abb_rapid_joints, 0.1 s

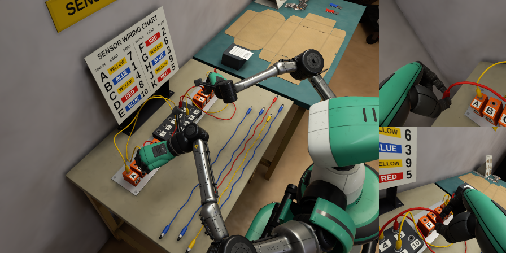R joints 141 17 -108 86 -111 102 -54, 642 -99 1041, 42 -8 -90, 42 -86 27, 0, tips 15 38 124, 16 60 125, 6 45 62, -10 43 56, -22 42 50. L joints 141 54 -105 103 56 -97 99, 624 321 1052, 35 13 -93, -52 -80 -31, 2, tips 16 -35 124, 16 -59 125, 7 -45 63, -10 -43 55, -22 -42 50. Torso joints 131. Base. Camera 262 622 1805, 33 -53 -78, -84 -55 2
T_ROB_R: MoveAbsJ [141.0,17.1,-108.5,86.4,-110.7,102.2,-53.7], vmax, fine, tool0;
T_ROB_R: g_MoveTo 0.0;
T_ROB_R: Set_thumb [15.2,38.1,123.7];
T_ROB_R: Set_index [15.7,60.3,124.9];
T_ROB_R: Set_middle [6.4,45.3,62.3];
T_ROB_R: Set_ring [-10.1,43.2,55.6];
T_ROB_R: Set_little [-22.1,42.0,50.4];
T_ROB_L: MoveAbsJ [141.2,54.4,-105.5,103.1,55.7,-96.6,99.0], vmax, fine, tool0;
T_ROB_L: g_MoveTo 1.8;
T_ROB_L: Set_thumb [15.7,-35.4,123.9];
T_ROB_L: Set_index [15.6,-59.1,125.5];
T_ROB_L: Set_middle [6.5,-45.4,62.7];
T_ROB_L: Set_ring [-9.9,-43.1,55.4];
T_ROB_L: Set_little [-21.9,-41.9,50.3];
Set_torso [130.9];
Set_base [0.0,0.0,0.0];

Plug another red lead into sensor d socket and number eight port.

T_ROB_R: MoveAbsJ [138.9,12.7,-107.4,81.4,-111.3,102.1,-43.7], vmax, fine, tool0;
T_ROB_R: g_MoveTo 0.2;
T_ROB_R: Set_thumb [18.2,58.8,114.8];
T_ROB_R: Set_index [19.5,38.5,116.0];
T_ROB_R: Set_middle [6.3,45.4,62.4];
T_ROB_R: Set_ring [-10.2,43.5,55.5];
T_ROB_R: Set_little [-21.7,42.0,50.3];
T_ROB_L: MoveAbsJ [139.4,53.8,-104.2,101.6,54.7,-96.0,107.6], vmax, fine, tool0;
T_ROB_L: g_MoveTo 0.1;
T_ROB_L: Set_thumb [16.9,-44.8,120.9];
T_ROB_L: Set_index [17.0,-49.5,122.4];
T_ROB_L: Set_middle [6.5,-45.4,62.6];
T_ROB_L: Set_ring [-10.0,-43.3,55.0];
T_ROB_L: Set_little [-21.5,-41.9,50.4];
